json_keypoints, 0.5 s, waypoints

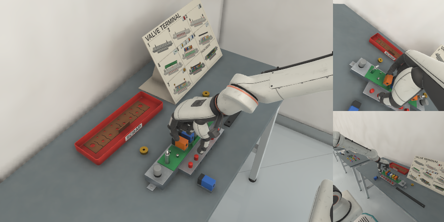R 590 40 930, 1 0 -100, 100 -8 1, 43, tips 21 22 176, 21 111 178, 9 62 105, -14 57 93, -31 55 84. Base. Camera 306 631 1695, 38 -61 -69, -86 -51 -1
{"arm": {"points": [588.1, 40.5, 1049.9, 558.2, 42.9, 929.5, 621.1, 38.1, 930.3], "thumb": [21.1, 21.9, 176.5], "index": [21.2, 110.9, 178.2], "middle": [9.2, 61.7, 105.1], "ring": [-13.8, 56.9, 93.5], "little": [-30.6, 55.5, 84.3]}, "base": [0.0, 0.0, 0.000]}

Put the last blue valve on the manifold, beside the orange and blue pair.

{"arm": {"points": [496.8, 88.9, 1028.1, 466.4, 91.0, 907.8, 529.1, 86.8, 908.3], "thumb": [21.1, 22.2, 176.4], "index": [21.3, 111.6, 178.1], "middle": [9.2, 61.7, 105.2], "ring": [-13.9, 56.9, 93.4], "little": [-30.4, 55.4, 84.4]}}
